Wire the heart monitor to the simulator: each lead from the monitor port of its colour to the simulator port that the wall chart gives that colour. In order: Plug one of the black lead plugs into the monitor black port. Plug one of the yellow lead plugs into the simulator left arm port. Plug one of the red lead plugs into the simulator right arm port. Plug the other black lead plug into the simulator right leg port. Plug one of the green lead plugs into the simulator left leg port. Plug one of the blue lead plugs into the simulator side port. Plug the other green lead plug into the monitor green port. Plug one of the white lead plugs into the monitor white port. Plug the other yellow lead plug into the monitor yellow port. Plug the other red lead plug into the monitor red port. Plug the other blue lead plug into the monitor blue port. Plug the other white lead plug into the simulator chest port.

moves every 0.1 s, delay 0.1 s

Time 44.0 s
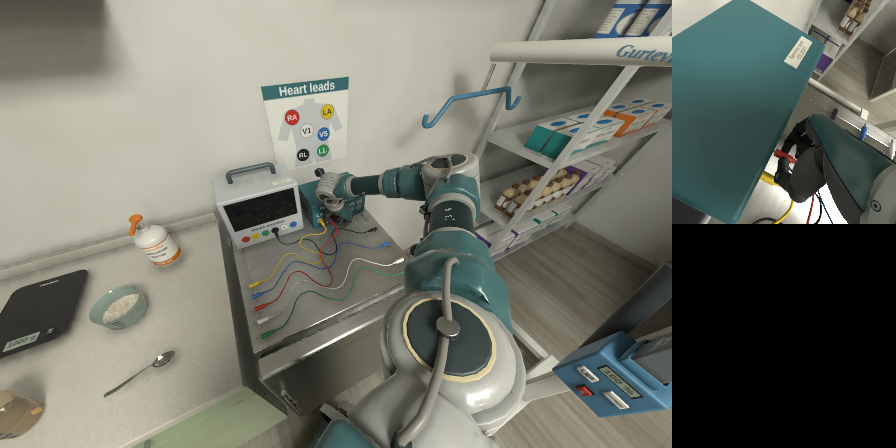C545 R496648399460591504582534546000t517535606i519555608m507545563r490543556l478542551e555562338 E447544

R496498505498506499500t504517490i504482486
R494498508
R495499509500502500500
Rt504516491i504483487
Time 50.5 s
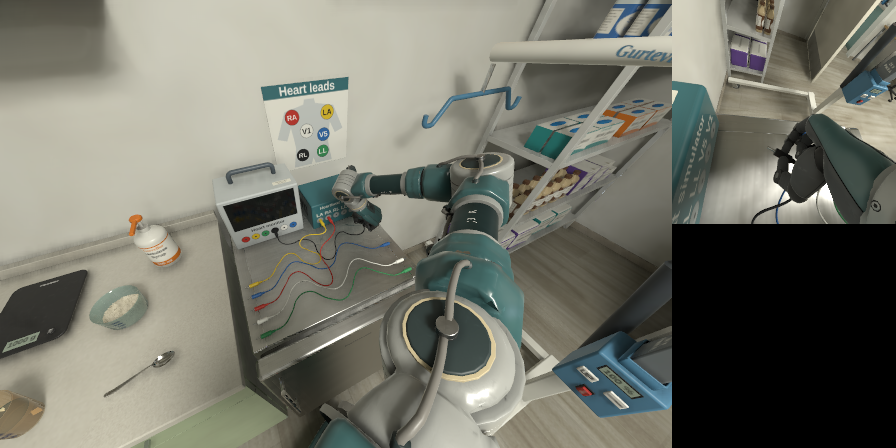C545 R525643391481597518598518502000t518535606i519555608m507545563r490542556l478542551e566559332 E447544

R486501490500483506500
R486503491500483507500
R484506492500483507500
R484510494499484506500
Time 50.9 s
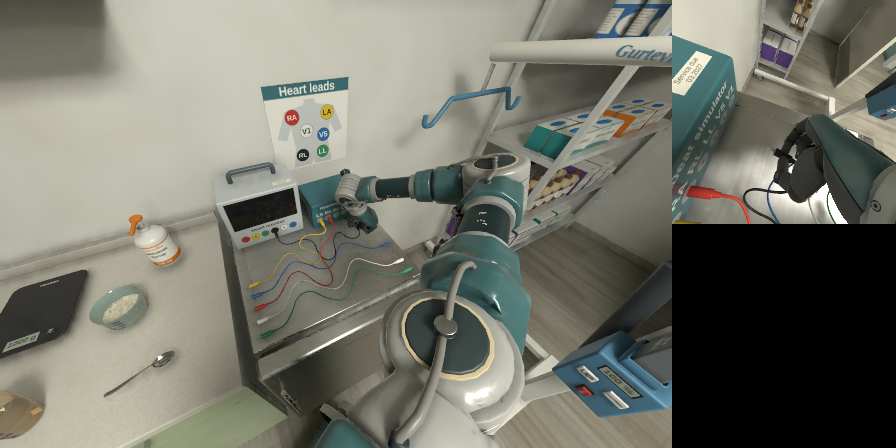C545 R518644387469594512593528525000t518535606i519555608m507545563r490542556l478542551e570558330 E447544

R484513496500486505500
R489509497500492503500
R496503498500497502500
hold
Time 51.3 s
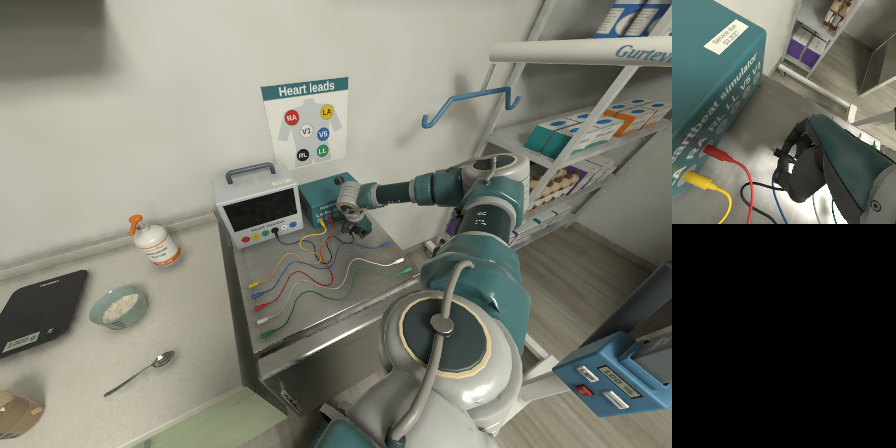C545 R512648385461592504584534542000t518535606i519555608m507545563r490542556l478542551e570558330 E447544

hold
hold
hold
R492499516501498499500
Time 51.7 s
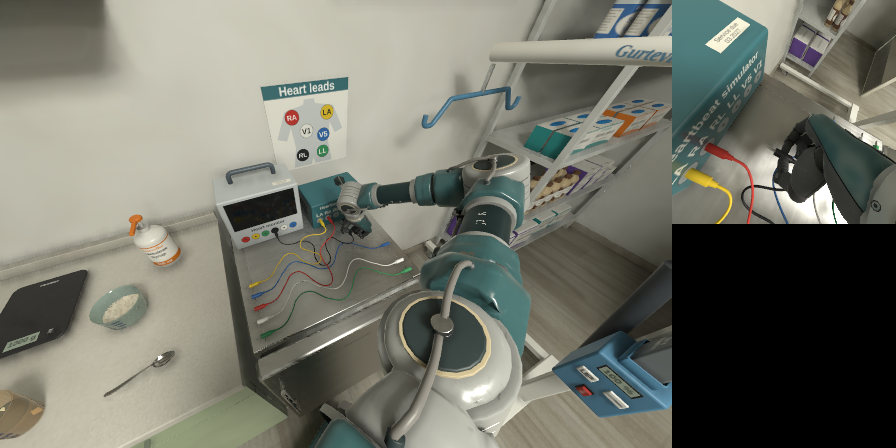C545 R512648385460592504584535542000t518535606i519555608m507545563r490542556l478542551e570558330 E447544

R484500533502496499500
R480500538
R483500532501499500500
R489498521
